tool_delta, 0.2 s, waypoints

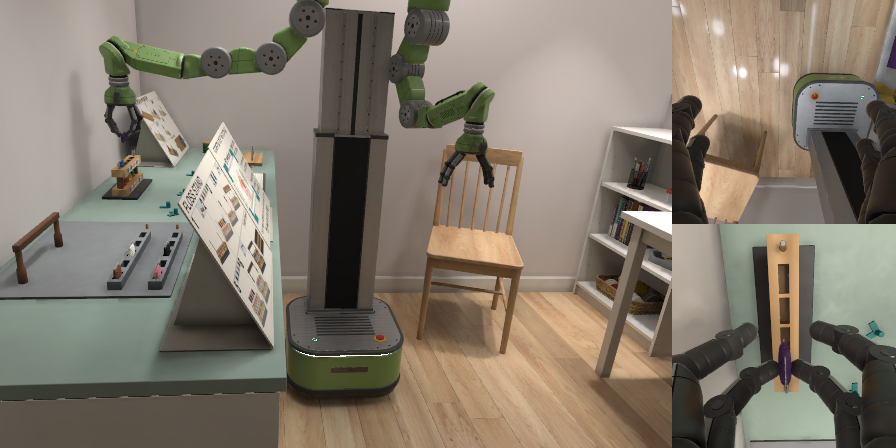R -687 300 1673, -2 99 12, 99 0 14, 40, tips 18 -28 147, 18 28 147, -18 12 148, -18 -11 147. L 426 363 1506, 0 100 -1, -99 0 -12, 126, tips 18 74 147, 18 -74 147, -18 -74 147, -18 74 147. Base. Camera 502, 2 33 94, 100 -6 0

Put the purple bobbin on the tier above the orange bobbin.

R492500500500501500499t500499500i500500500m500486494r500515494 L508500503500499500500 B502500500
